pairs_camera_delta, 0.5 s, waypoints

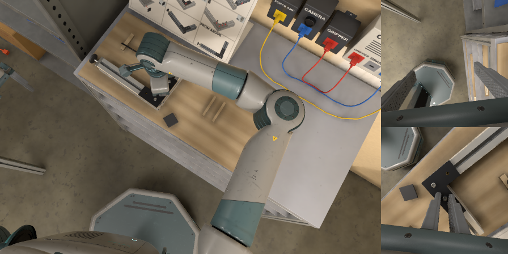R -90 -121 1007, -1 24 97, -13 -96 24, 16. L -490 -54 859, -1 24 97, 56 -80 21, 128. Base. Camera 1867, 1 -24 -97

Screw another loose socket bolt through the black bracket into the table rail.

R: position x=+0 y=+0 z=+0 rotation rx=+0.7 ry=-17.5 rz=-69.5 | L: position x=+0 y=+0 z=+0 | base forward=+0 left=+0 turn_left=+0.0
